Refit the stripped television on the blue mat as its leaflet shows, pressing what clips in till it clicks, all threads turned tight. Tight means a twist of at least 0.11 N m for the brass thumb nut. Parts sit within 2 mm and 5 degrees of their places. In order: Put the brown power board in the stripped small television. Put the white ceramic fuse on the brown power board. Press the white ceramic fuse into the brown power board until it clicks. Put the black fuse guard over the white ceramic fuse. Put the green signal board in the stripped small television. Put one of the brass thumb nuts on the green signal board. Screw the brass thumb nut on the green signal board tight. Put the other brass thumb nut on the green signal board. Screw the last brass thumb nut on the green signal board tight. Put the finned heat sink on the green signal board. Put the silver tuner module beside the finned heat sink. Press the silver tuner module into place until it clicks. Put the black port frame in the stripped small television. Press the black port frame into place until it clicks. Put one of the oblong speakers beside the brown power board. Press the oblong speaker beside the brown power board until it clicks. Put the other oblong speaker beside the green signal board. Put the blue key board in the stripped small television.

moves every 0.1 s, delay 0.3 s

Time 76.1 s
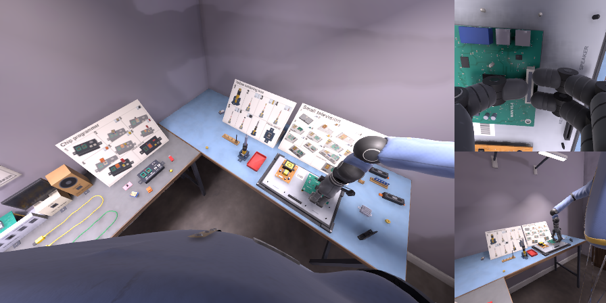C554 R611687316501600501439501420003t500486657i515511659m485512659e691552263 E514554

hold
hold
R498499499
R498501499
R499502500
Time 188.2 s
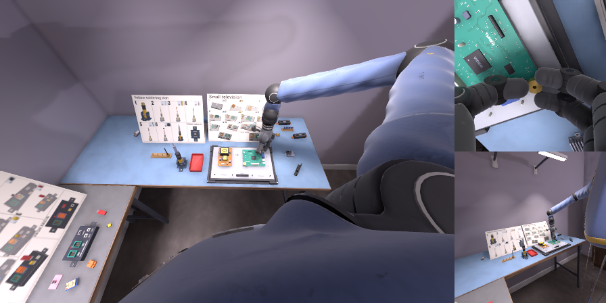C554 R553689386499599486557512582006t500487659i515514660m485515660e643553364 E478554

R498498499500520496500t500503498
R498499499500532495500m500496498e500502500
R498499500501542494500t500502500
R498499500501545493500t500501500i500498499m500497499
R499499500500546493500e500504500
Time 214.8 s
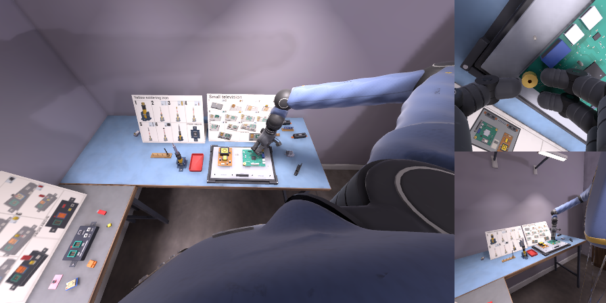C554 R553690389491599505421496439019t500478659i515521660m485520660e654562352 E478554

R500501498t500505500i500495500m500495500
R500501498t500499500i500494500m500495500e500498500
Rm500495500
R500500498i500497499m500495500
Ri500500499m500495500
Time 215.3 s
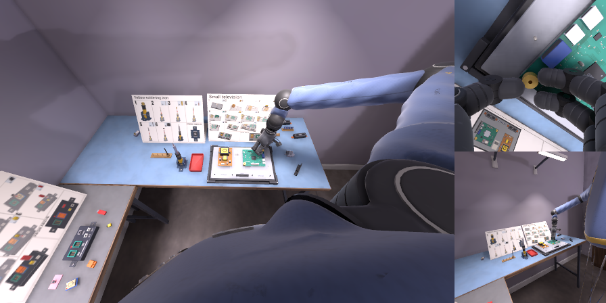C554 R553690389491599505421496439012t500482659i515517661m485515660e654562352 E478554

Rt500501500i500498499m500500499
R501499499500501500500t500507496i500494497m500497497
R501499499500506500500t500512493i500489495m500493495
R500499499501512500500t500515491i500485493m500490494
R500499498501516500500t500513493
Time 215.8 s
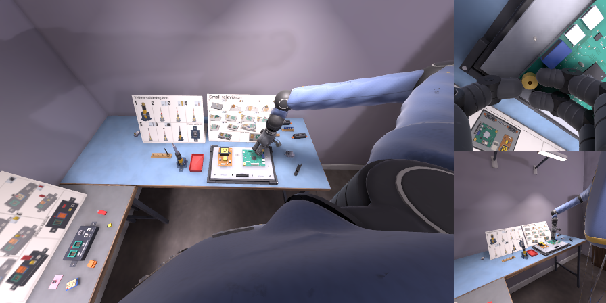C554 R553691389491599505421496439010t500481659i515516660m485509660e654561352 E478554

R500499499500518500500t500513494i500485493m500495498
R499499499500518500500i500484493
R499499499501517499500m500498500
R499499499501511499500
R498499499500504500500
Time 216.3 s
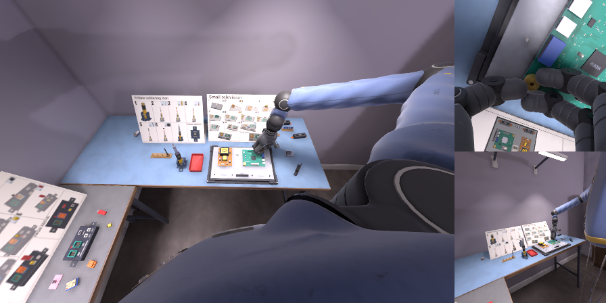C554 R554691389492599507408495462000t500486657i515515660m485500654e654562352 E478554

hold
hold
R499500498500509500500
R499500498500517500500e499498502
R499499498500518500500
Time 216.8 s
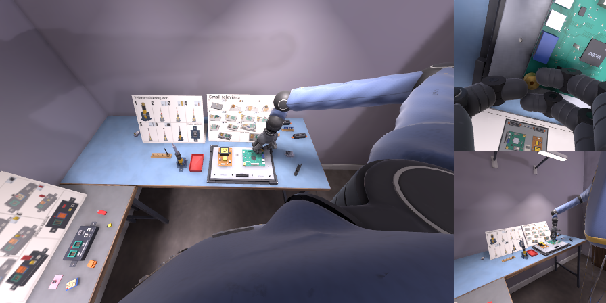C554 R554691389494599508404496474000t500486657i515515661m485500655e654563352 E478554

R499499499501519499500
R500500499501519499500
R500500499500519500500
R500500499500519500500t500511494i500483491
R500500499500519500500
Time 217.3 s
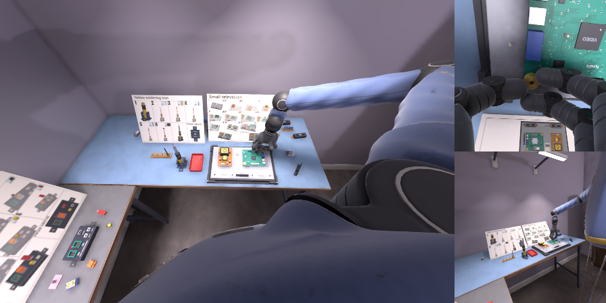C554 R554690389496599510400496504000t500486657i515515661m485500655e653562353 E478554

R500499499500520499500
R500499499501518499500
R499500499501511500500
hold
hold
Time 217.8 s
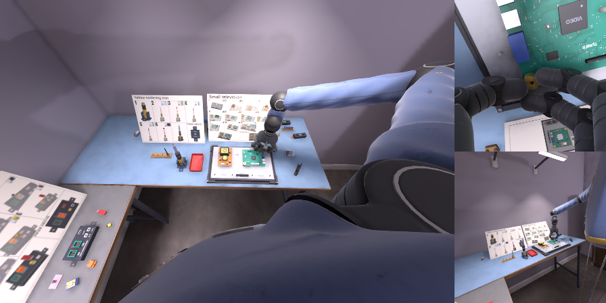C554 R555690389500600510408496538000t500486657i515515661m485500655e651563355 E478554

R499499500t500508496i500487494
R499498500t500503499i500495498m500499500
Rt500499500i500501500m500501500
R499498499t500498500i500502500m500503500
R499498499t500497499i500503499m500504500
R499497499t500496499i500503499m500505500
Rt500493501i500506499m500515503
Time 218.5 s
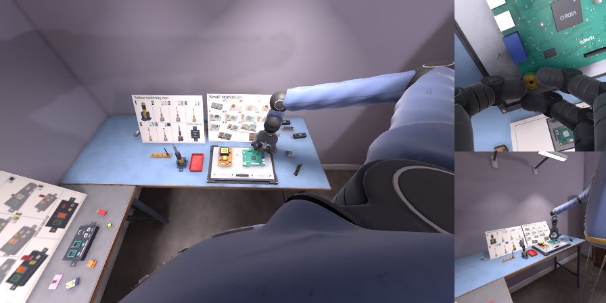C554 R555690389500599510410496544002t500484658i515516661m485500655e651563355 E478554

Rt500495501i500504500m500515504
Rt500499501i500501500m500512504
Ri500498500m500506503
Rm500503502
R499497499500497500500m500502501
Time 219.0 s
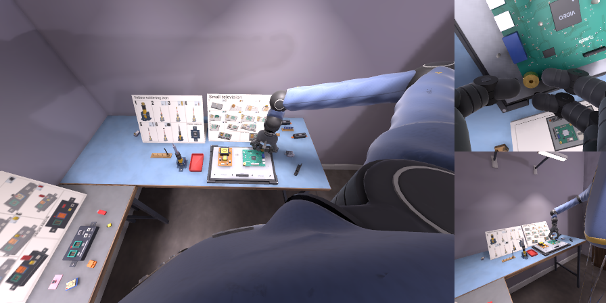C554 R555690389500599511410496544019t500477658i515522660m485515658e651563355 E478554

R499495499500492500500
R498495499500479500500e504495496
R497497499500465500500e507495494
R497500499500459500500
R498503498500458500500
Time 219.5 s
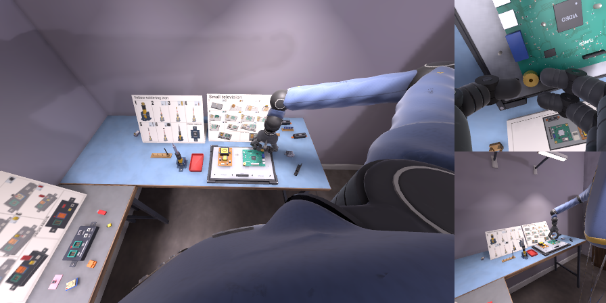C554 R555689389499599510406496534019t500479658i515520660m485520660e652563355 E478554

R499502498500470500500
R499500499500487501500
hold
R499498498500500500500
hold
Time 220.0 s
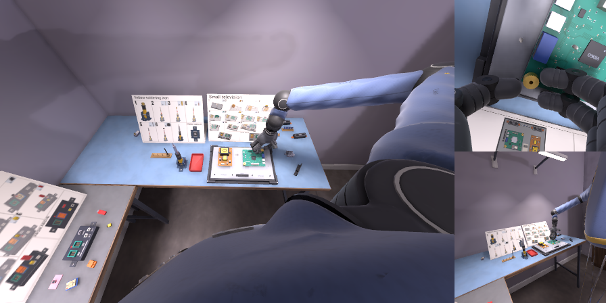C554 R554690389493599508405496470019t500479658i515520660m485520660e654562352 E478554

hold
hold
R500500499t500505500i500495500m500495500
R499502499
Ri500495500m500495500
Rt500498500i500495500m500495500
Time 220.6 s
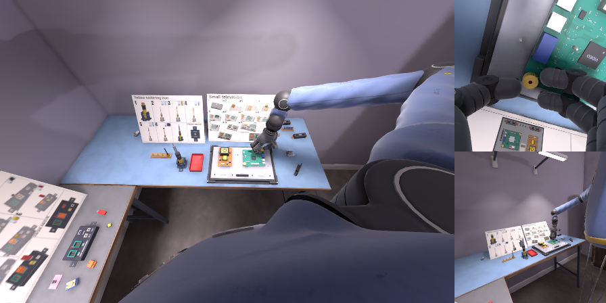C554 R554690389493599508405496469019t500479658i515520660m485520660e654562352 E478554

Ri500501500m500495500
Ri500501500m500495500
Rm500495500
R500499499500501500500t500503499i500498499m500499499
R500499499500506500500t500509496i500493497m500495496
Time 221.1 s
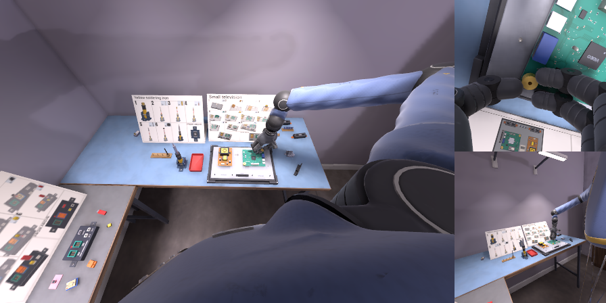C554 R553691389493599508405496470011t500480658i515516660m485512660e654563352 E478554

R500498499501512500500t500514493i500488495m500492494e500498500
R500498499501516500500t500514493i500487494m500491495
R500498499500518499500t500513493i500486494m500493497
R500498498500519499500t500513493i500485493
R499499498500517500500
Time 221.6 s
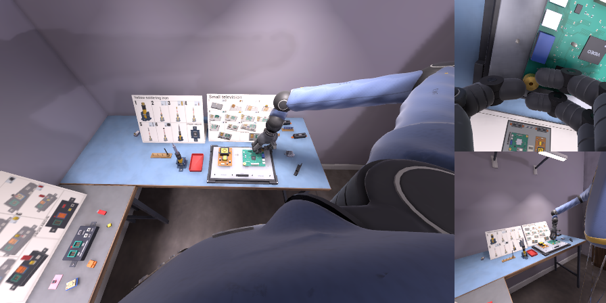C554 R554691389494599509402496482003t500484657i515515660m485504656e654562352 E478554

R499499498500511500500m500498499
hold
hold
R498499499500507500500
R499499499501514500500
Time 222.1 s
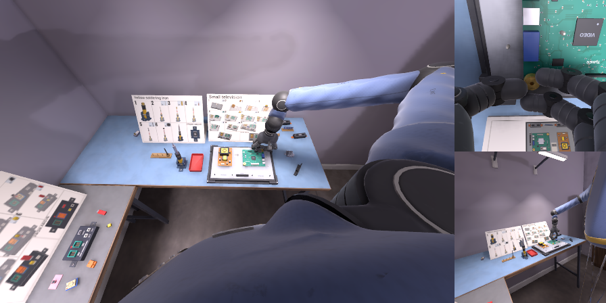C554 R554691389497599510401496509000t500485657i515515660m485499654e653563353 E478554

R499499499501517499500
R499499499500517499500
R498499500500517500500e496499504
R499499500500517500500
R499499500500517500500
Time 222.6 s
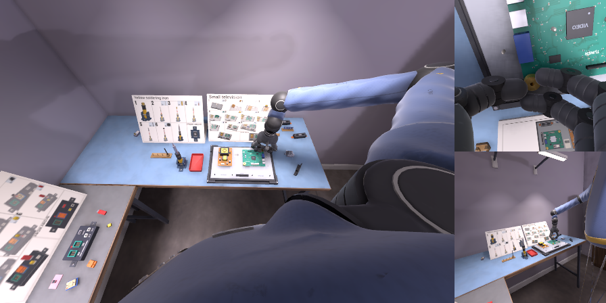C554 R555691389499599510404496529000t500486657i515514660m485499654e652563354 E478554

R500499500500517499500
R500499500501517499500
R500499500501517500500
R500499500500511500500
hold
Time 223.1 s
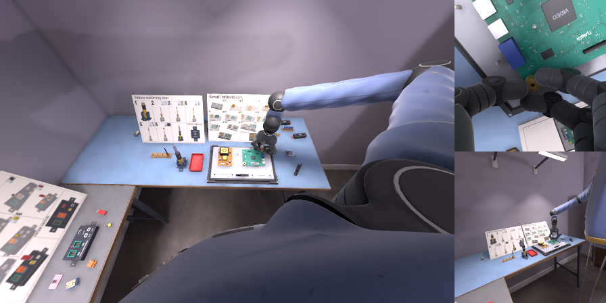C554 R555690389502599510418496557000t500486657i515514660m485499654e650563356 E478554

hold
R500498501t500508496i500488494m500499500
Rt500503499i500496498
R500497501t500499500i500501500m500501500
Rt500498500i500502500m500502500
Rt500497500i500503500m500504500
R500497500t500496499i500503499m500505500
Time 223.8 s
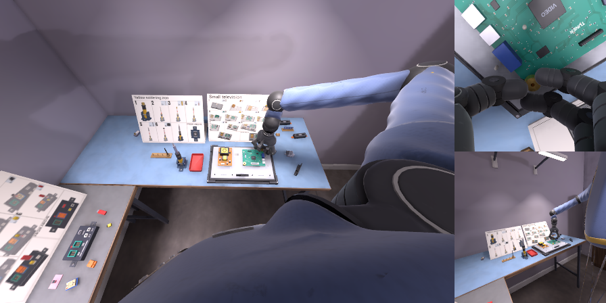C554 R555690389503599510426496567000t500486657i515515660m485499655e649564357 E478554

Rt500493501i500506499m500515503
Rt500495501m500515504
Rt500498501i500502500m500513504
Ri500498501
hold
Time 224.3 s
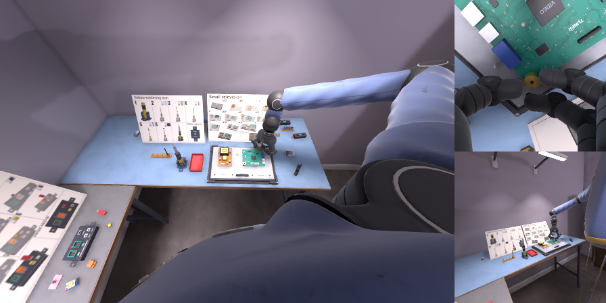C554 R555690389503599510426496567011t500480657i515520660m485506655e649564357 E478554

R499495499i500498500m500502501
R499491499
R499485499
R499479499
R500472498e505488496
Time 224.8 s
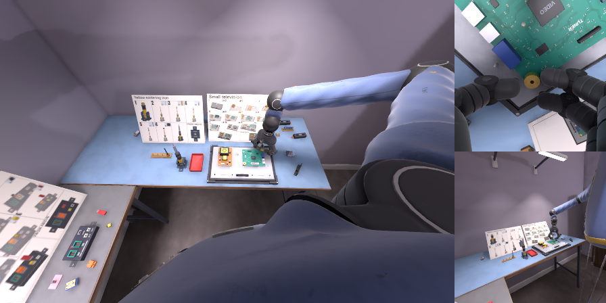C554 R555689389503599510426496567019t500478658i515520660m485519659e649564357 E478554

R500470498
R499480499
R499493499
hold
hold
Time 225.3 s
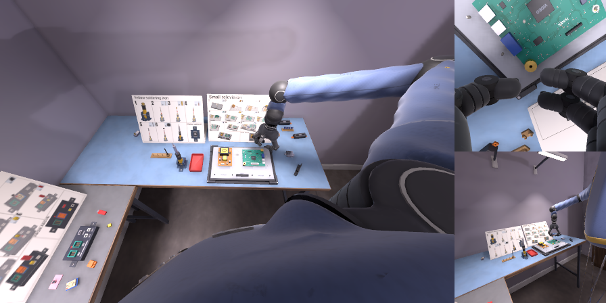C554 R555678389503599510426495567020t500478658i515520660m485520660e651559355 E478554

Rt500500501
Rt500492508i500508507m500508507
Rt500473518i500530518m500530518
R499498499t500451519i500548519m500548519
Rt500445510i500554510m500554510
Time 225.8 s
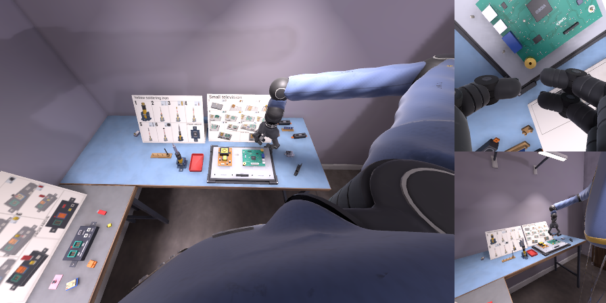C554 R555676389503599510426496567020t500478659i515520660m485520660e651558355 E478554

Rt500463502m500537502
Rt500480497i500519498
Rt500490498i500511498m500511498
Rt500494498
hold
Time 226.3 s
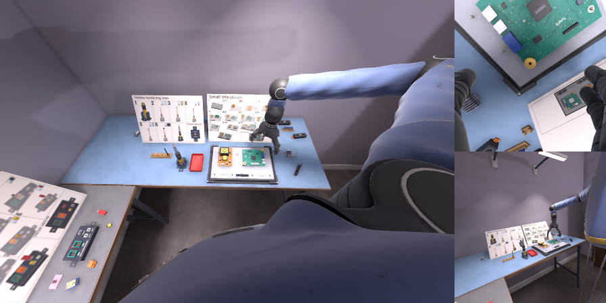C554 R555676389503599510426496567144t500416679i515582680m485583680e651558356 E478554

R502498498500498499500t500504500i500496500m500497500
R512494498502489499500t500512500i500488500m500488500
R523491498505478498500t500512500
R529492496508469495500t500510499i500490499m500490499
R529495495511464492500t500506499i500490499m500490499
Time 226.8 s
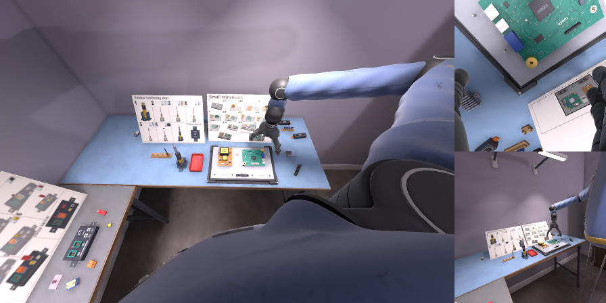C554 R556676389504599510423496564152t500412677i515587679m485587679e651558355 E478554

R526498496513463489500t500506500i500489500m500489500
R523499496513464486500t500506500i500488500m500489500
R522499497510465484500t500507500i500488500m500488500
R521499497507466483500t500507500i500488500m500489500
R521499497502467484500t500508500i500488500m500488500
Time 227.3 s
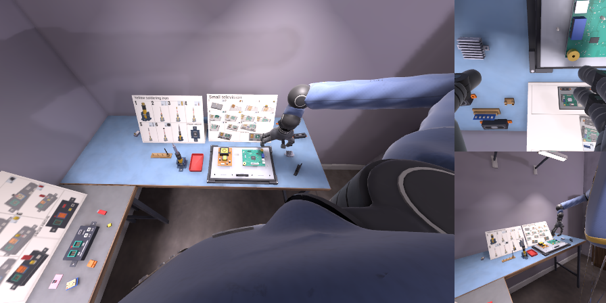C554 R572673388506595531400504506120t500427677i515568678m485569678e665558339 E478554

R520499498493468487500t500508500i500488500m500488500
R520499499487469489500t500509500i500488500m500488500
R520500500484469491500t500509500i500488500m500488500
R521501500483469494500t500509500i500489500m500489500
R522504500482469497500t500509500i500495500m500495500
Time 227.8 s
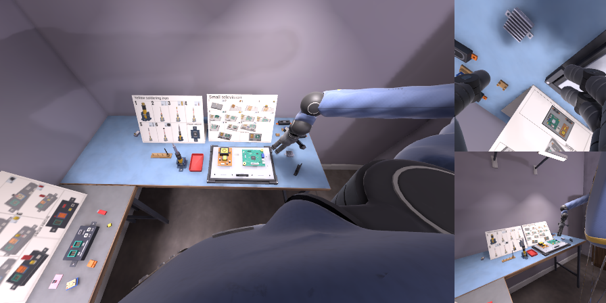C554 R584674388509593536422529445090t500438677i515550678m485551678e673557327 E478554

R523509499482468499500t500511500i500496500m500496500
R521514500484470501500t500512500
R514521500490478502500t500502500i500497500m500497500
R507522499495486501500t500509498i500491498m500491498
R502511499498493500500t500501500i500499500m500499500
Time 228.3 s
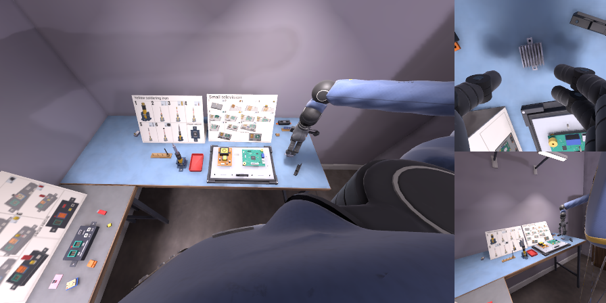C554 R596678388502600508472508404063t500453677i515539678m485539678e676555321 E478554

R500501498t500510498i500495499m500495499
Rt500501501i500505501m500504501
hold
hold
R499505499t500499500
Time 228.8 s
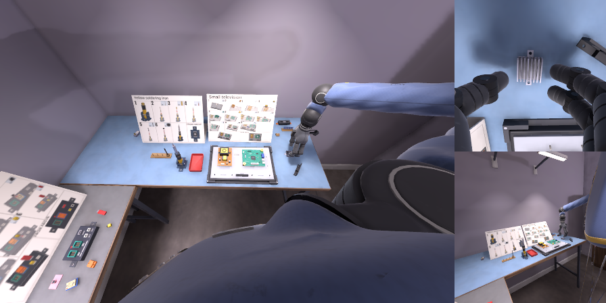C554 R599685387500600500490500400048t500463676i515533677m485534677e675557323 E478554

R498511499500499500500
R499513499
R499513499
R499511498
R499507499
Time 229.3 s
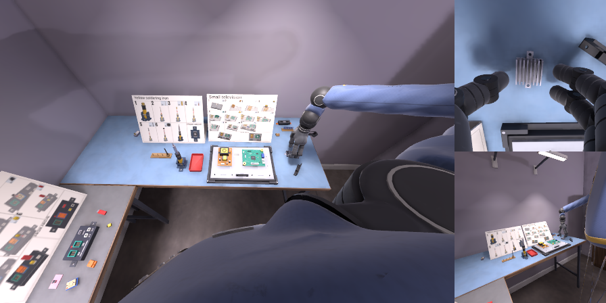C554 R599689387500600500491500400054t500461677i515538678m485537678e674557324 E478554

R500503500
R500500499
hold
hold
hold
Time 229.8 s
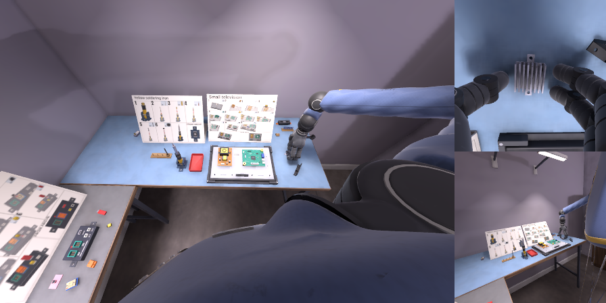C554 R599694387500600500491500400054t500461676i515538678m485537678e673559326 E478554

hold
R499499499
R499502499
R500504499
R500504499
R500498499
hold
R499499499
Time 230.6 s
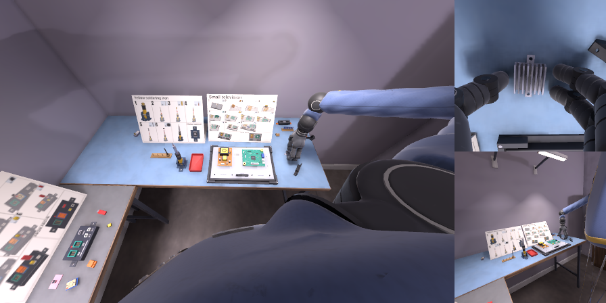C554 R599695387500600500491500400054t500461676i515538678m485538678e673559326 E478554

hold
hold
hold
R499498498500499500500t500503500i500497500m500496500
Rt500505500i500495500m500495500
Ri500495500m500495500
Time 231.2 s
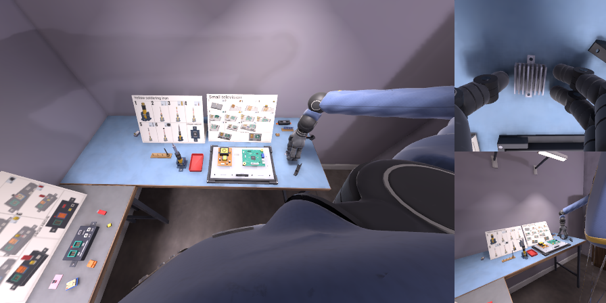C554 R599695387500600500491500400054t500461676i515538678m485538678e673559326 E478554

Rt500505500i500495500m500495500
Rt500504500i500495500m500495500
Rt500504500i500495500m500495500
Rt500505500i500495500m500495500
Rt500499500i500495500m500499500
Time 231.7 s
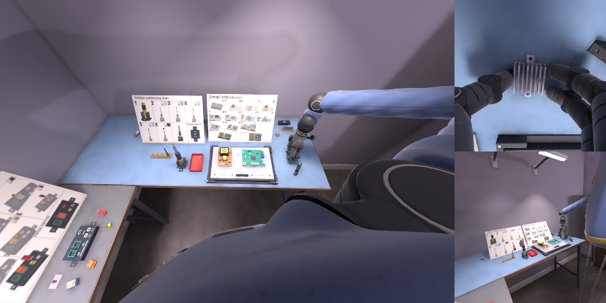C554 R599695387500600500492500400042t500467676i515532678m485531678e673559326 E478554

R500494499t500510497i500493498m500492498
R500488499t500521493i500485495m500484495
R499482499t500530488i500479492m500478492
R496477498
R488470497i500478492m500477492
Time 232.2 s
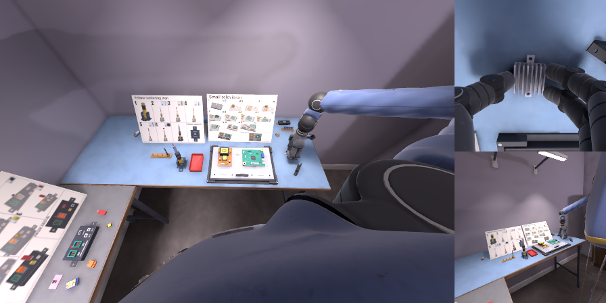C554 R599693387500600500492500400036t500470676i515528678m485527678e673559326 E478554

R479467495500499499500t500528489
R464471491
R451477489500498500500
R443485488
R441493486499498500500e471507541
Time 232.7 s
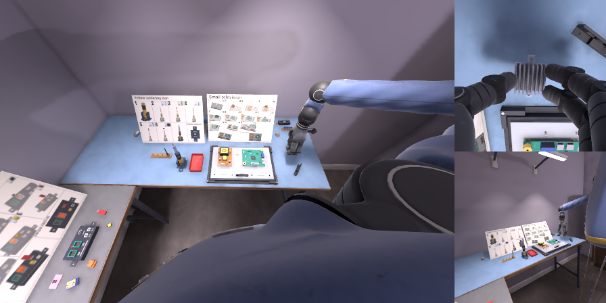C554 R592679386500600501492501400034t500471676i515527678m485527678e674557325 E478554

R442497486499498499500e468507543
R442498487500498500500e464509542
R445501486499498500500e465504540
R452502488e464494538
R462504491500499500500e470492530
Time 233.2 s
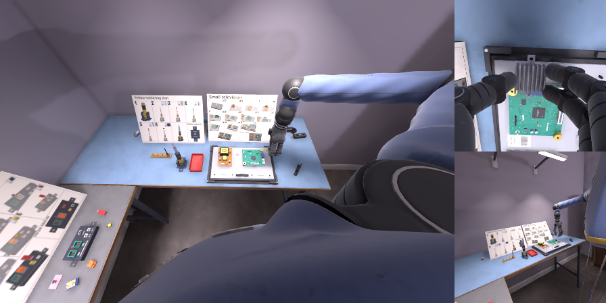C554 R561674379500600501496501400033t500471676i515527678m485527678e661560344 E478554

R473508493e478498520
R486512495e490503509
R496513498
R500507498
R500501498
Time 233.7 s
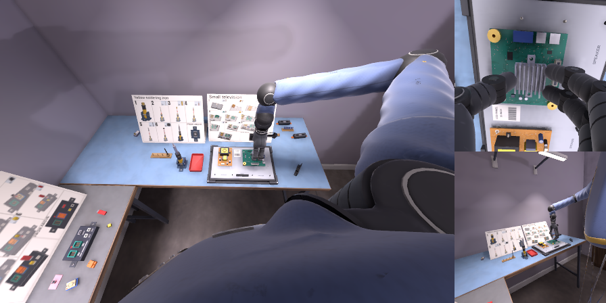C554 R541678374501600500498500400033t500471676i515527678m485527678e642559364 E478554

hold
hold
hold
R499501500499500500500
R498503501498500500500
R497503501498500500500
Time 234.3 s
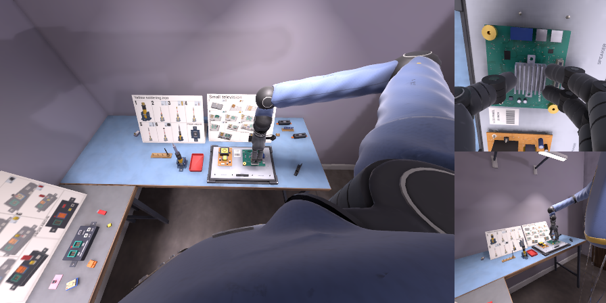C554 R540681374500600500498500400033t500471676i515527678m485527678e640561365 E478554

R498503500
R499504499
R499504498
R499504498
R500504499
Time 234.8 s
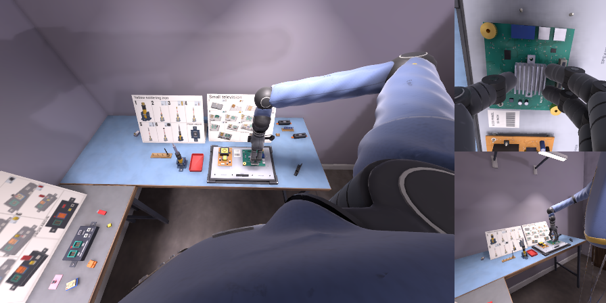C554 R539683375500600497498497400033t500471676i515527678m485527678e639562366 E478554

R500504499
R499505498
R499507498
R500507499
hold
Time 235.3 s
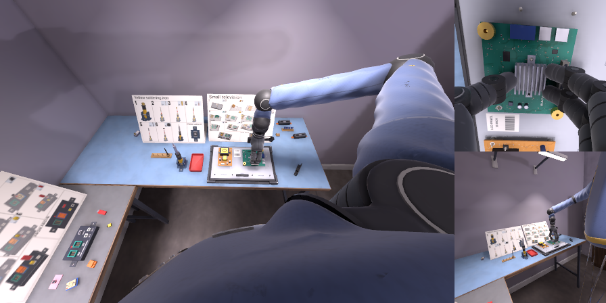C554 R539686375500600498498498400033t500472676i515527678m485527678e639563366 E478554

R499499499500500500500
hold
hold
hold
hold
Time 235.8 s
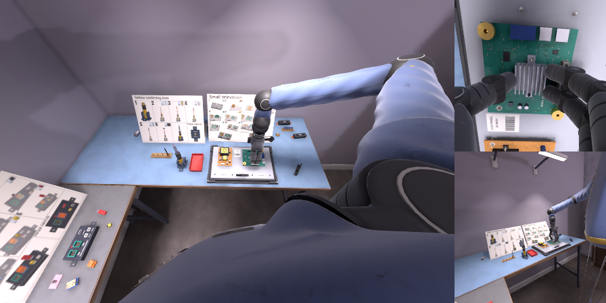C554 R539686375500600498498498400033t500472676i515528678m485527678e639563366 E478554

hold
R499499498t500517494i500486496m500486496
R499498498t500503499i500497499m500497499
Rt500499500i500501500m500501500
R499496499t500498500i500503500m500503500
R499492499t500498500i500503500m500503500
R499488498
R499484498i500502500m500503500
R500483499t500499500m500502500
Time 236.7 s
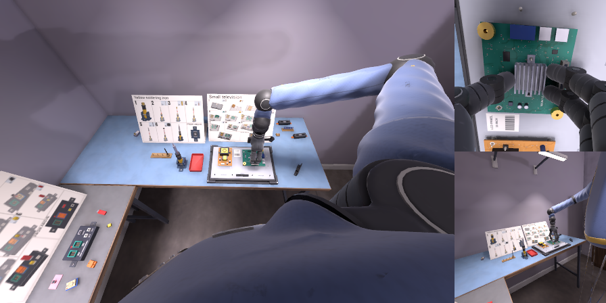C554 R539685375500600498498498400038t500469676i515530678m485529678e639563366 E478554

R500488499t500498500
Rt500498501i500501500
hold
hold
R496490498t500494500i500506500m500506500e499488502
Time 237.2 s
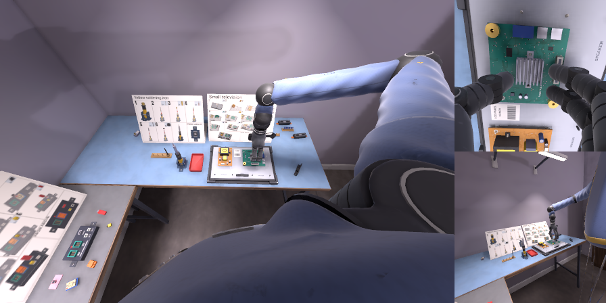C554 R539678375500600498498498400043t500467676i515532678m485533678e641560365 E478554

R492481497e493480506
R481477497e483474514
R469478495
R454482494
R444488492e447492532
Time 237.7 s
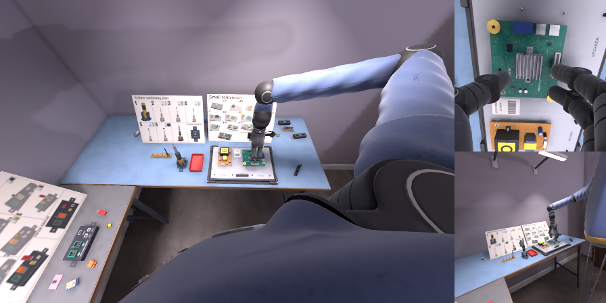C554 R538675375500600498498498400053t500462677i515537678m485537678e638556367 E478554

R439493492e441491533
R439497491e439498528
R439500490e440504525
R441501490e439505520
R448503492e445490516
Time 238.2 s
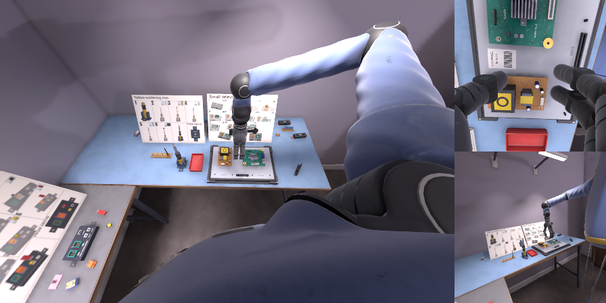C554 R512667372500600498498498400056t500460677i515538678m485538678e613548383 E478554

R459509493e455491510
R477504497
hold
R501497499
hold
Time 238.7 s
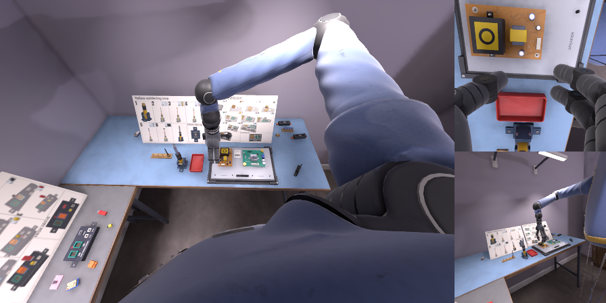C554 R483669368501600498498498400056t500460677i515538678m485538678e579545394 E478554

hold
hold
B502501500
B509502500
B519505499
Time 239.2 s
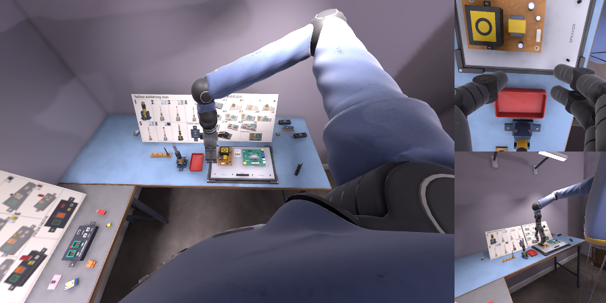C554 R481669367500600498498498400056t500460677i515538678m485538678e578544394 E478554

B528507499
B535509500
B541511500
B543511500
B543511500
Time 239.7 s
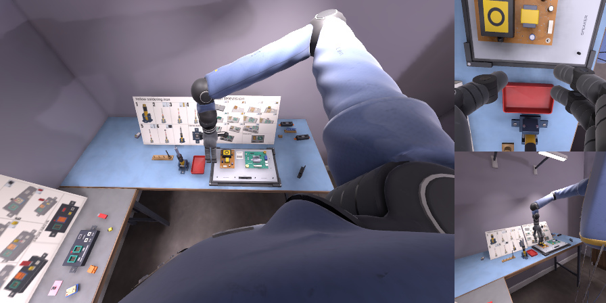C554 R481669368500600498498498400056t500460677i515538678m485538678e577545396 E478554

B539510500
B534509500
B527507500
B518505500
B509502500
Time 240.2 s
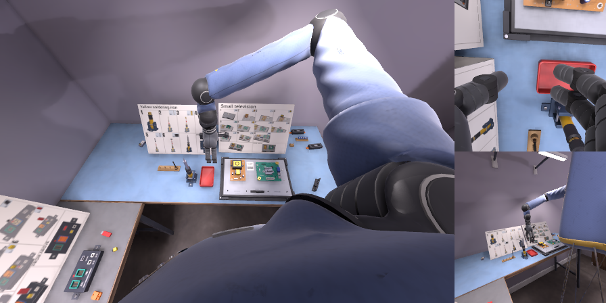C554 R482669367500600497498497400056t500460677i515538678m485538678e579544394 E478554

hold
hold
hold
hold
R488491499503496502500
